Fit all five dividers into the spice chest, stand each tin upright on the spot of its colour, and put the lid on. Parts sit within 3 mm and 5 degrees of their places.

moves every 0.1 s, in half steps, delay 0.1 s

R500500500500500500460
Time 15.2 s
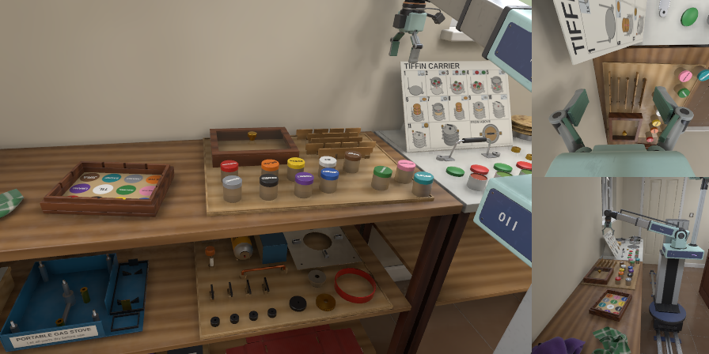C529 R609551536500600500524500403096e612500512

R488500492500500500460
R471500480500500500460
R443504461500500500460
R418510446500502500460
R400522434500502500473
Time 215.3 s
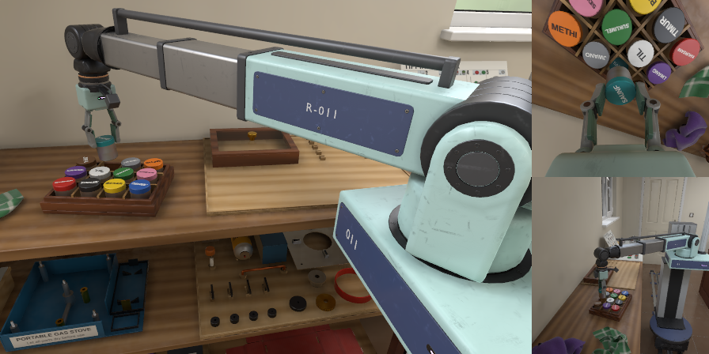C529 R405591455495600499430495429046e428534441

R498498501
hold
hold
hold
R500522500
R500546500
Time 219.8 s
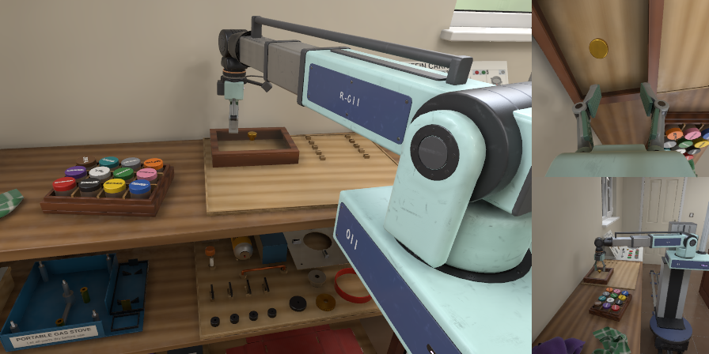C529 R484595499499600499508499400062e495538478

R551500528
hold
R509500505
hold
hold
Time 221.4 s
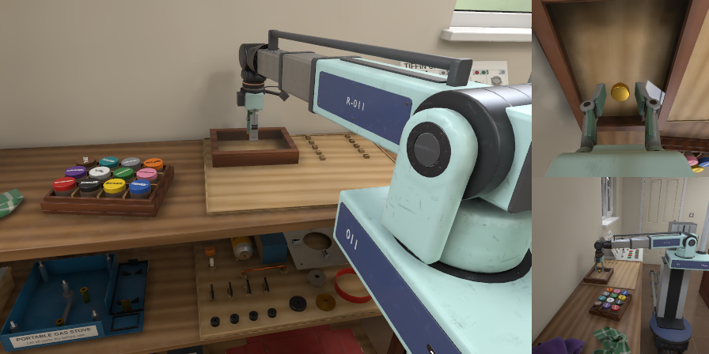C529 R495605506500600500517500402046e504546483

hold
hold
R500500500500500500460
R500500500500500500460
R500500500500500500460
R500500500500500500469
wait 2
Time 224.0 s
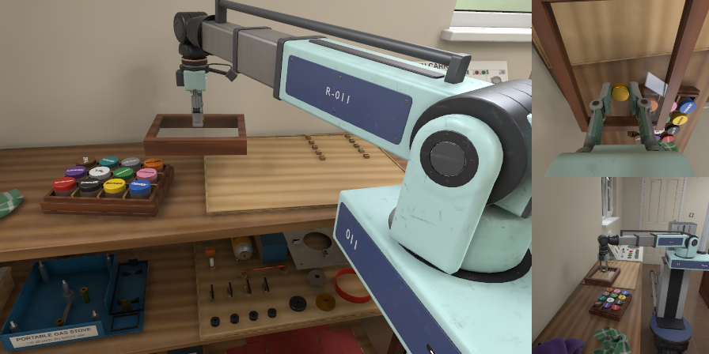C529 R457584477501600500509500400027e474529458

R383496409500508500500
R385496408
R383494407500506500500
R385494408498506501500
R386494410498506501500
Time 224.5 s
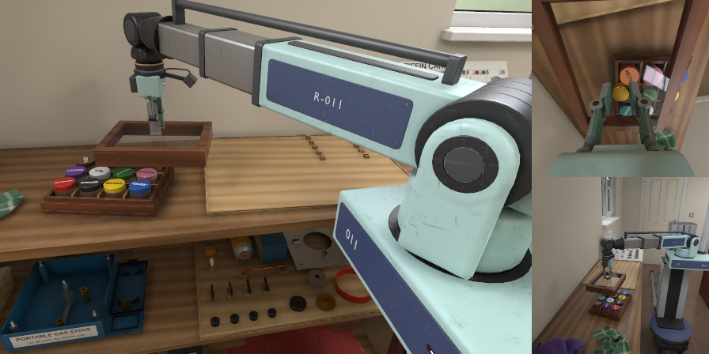C529 R434584459501600500504500400027e454529444

R388496413500506503500
R397498421501506502500
R413502431
R442510454
R469516474
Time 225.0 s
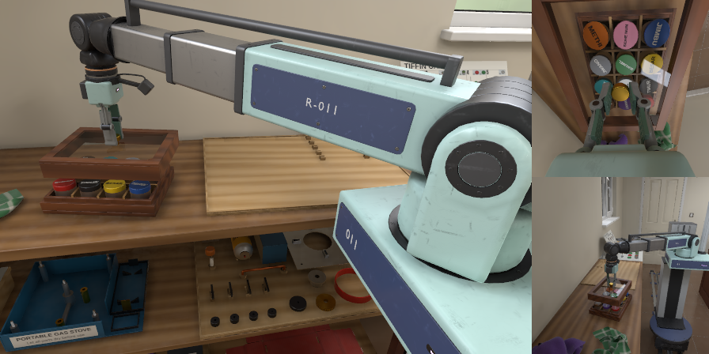C529 R414584443500600500500500400027e436528430

R487518490
R496518498
R499512498
hold
hold
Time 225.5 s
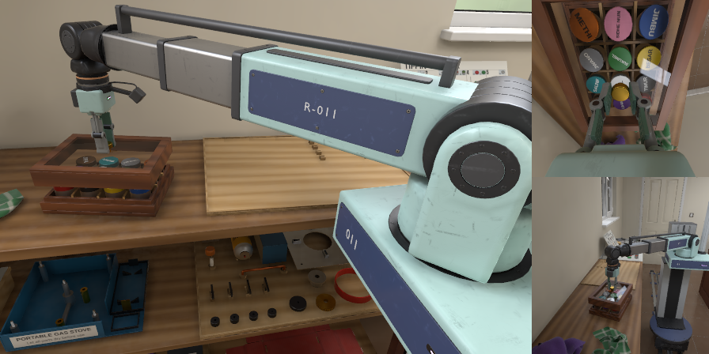C529 R412588441500600500500500400027e432532427

hold
hold
R501512502497500500500
R500526503
R500540503
R500542503
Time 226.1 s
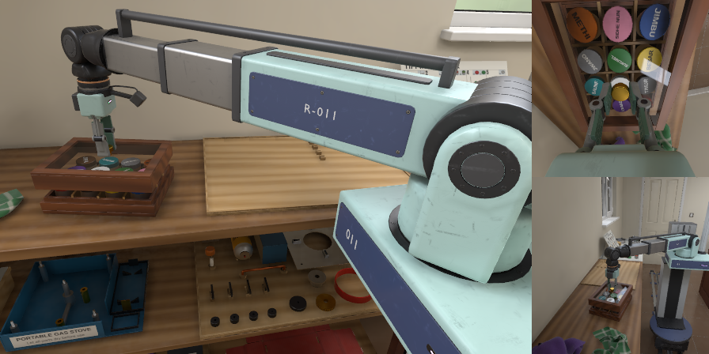C529 R411592441500600499500499400027e432535428

R501536502
R503528500
R502520499
R502516499
hold
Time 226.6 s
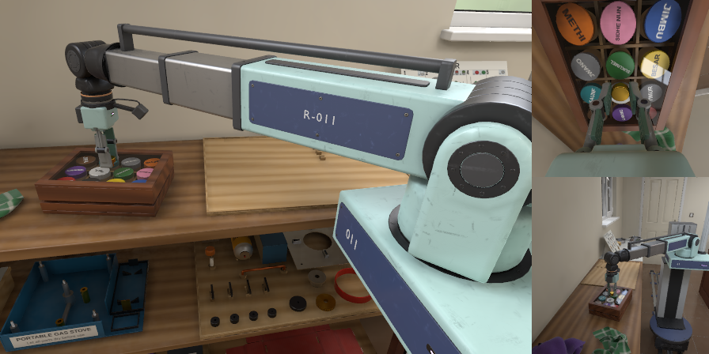C529 R412598441500600499500499400027e432540428

R500506500
hold
R500500500
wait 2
R500502500497500500519
hold
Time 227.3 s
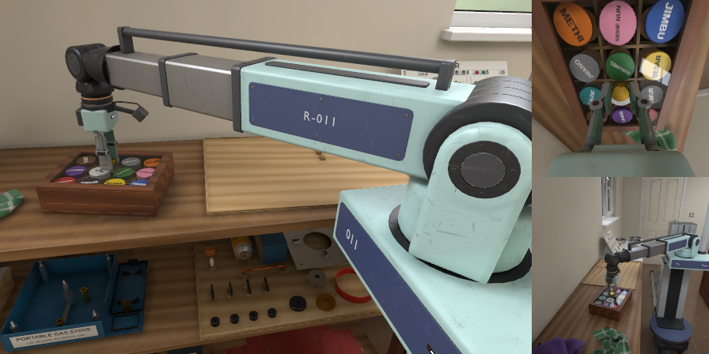C529 R412599441500600500500500400027e432541428

hold
hold
R500500500500500500500
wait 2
R500480500
R502458499
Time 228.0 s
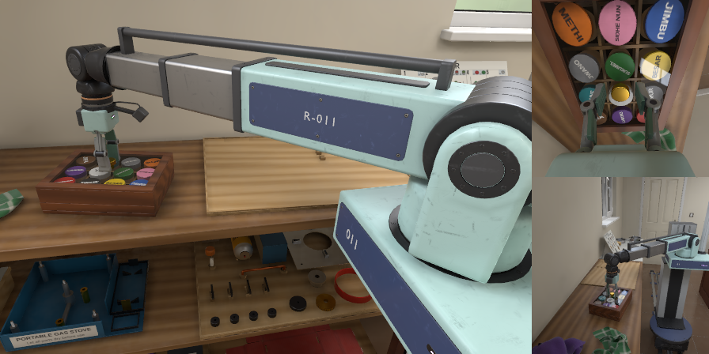C529 R412599441500600499500499400046e432541428

R507434497
R514418491
R527412483503500500500
R538414474
R543428470
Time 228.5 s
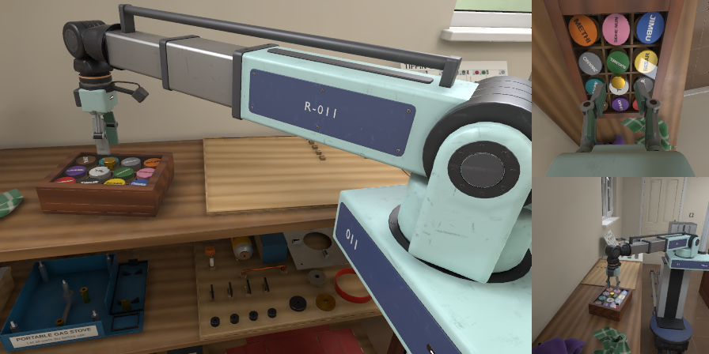C529 R415584439500600499500499400046e435528426

R538442474
R525464483
hold
hold
R502500499
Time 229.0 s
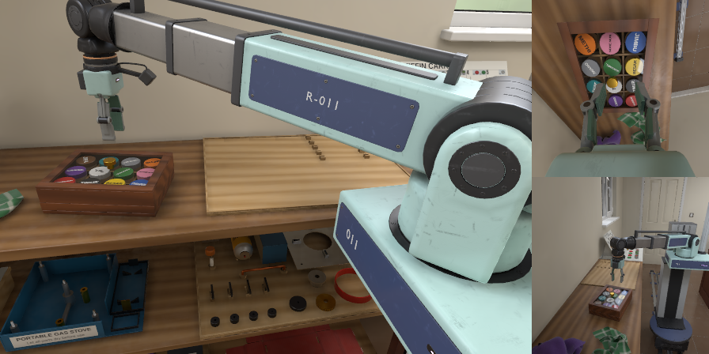C529 R420577436500600500500500400046e440522422

hold
hold
hold
R500500500
hold
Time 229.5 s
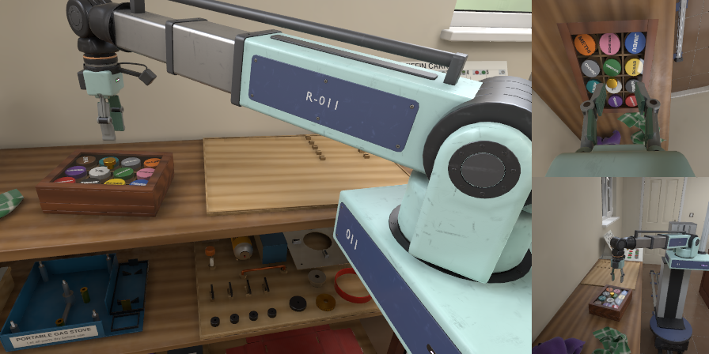C529 R420577436500600500500500400046e440522422

hold
hold
hold
hold
hold
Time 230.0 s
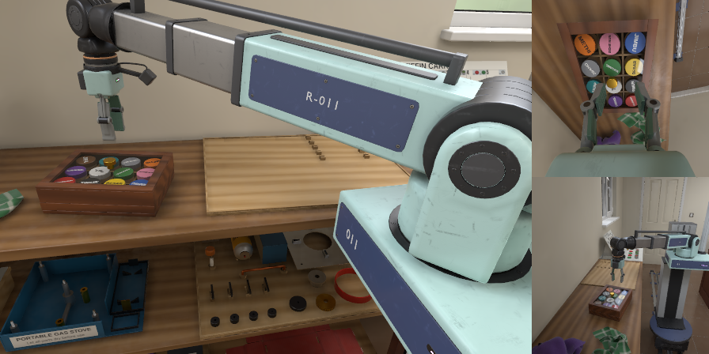C529 R420577436500600500500500400046e440522422

done
